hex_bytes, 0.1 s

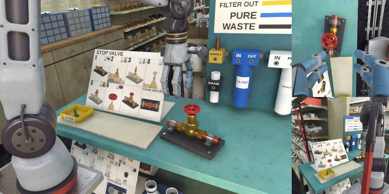R 81 288 650, 1 100 0, -52 1 -86, 62, tips 18 -39 147, 18 39 147, -18 40 147, -18 -40 147. Camera 514, -3 43 90, 100 7 0

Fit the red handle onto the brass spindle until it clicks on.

7E08307EF80080080081E800800800800800800800800800800800800
